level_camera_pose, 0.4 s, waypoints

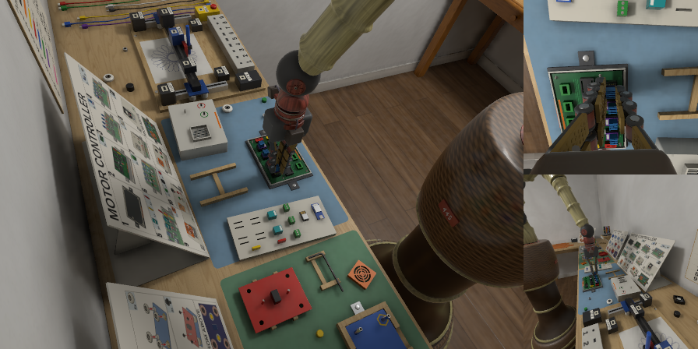R 109 703 537, -1 100 0, -92 -1 -39, 12. Base. Camera 755, 8 81 58, 99 -10 0
R527676384499600500408499461012 B500500500

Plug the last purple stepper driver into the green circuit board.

R527676384500600500408500461007
